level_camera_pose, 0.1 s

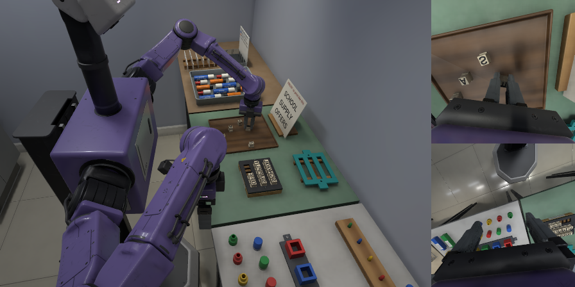R -21 583 389, 0 100 0, -3 0 100, 94. L 157 784 954, 0 100 0, 98 0 -18, 17. Base. Camera 819, 1 69 73, 100 -1 0
R495646347500600500497500600094 L539696489500600500598500482017 B500500500

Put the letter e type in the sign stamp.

L539687485500600500599500484011
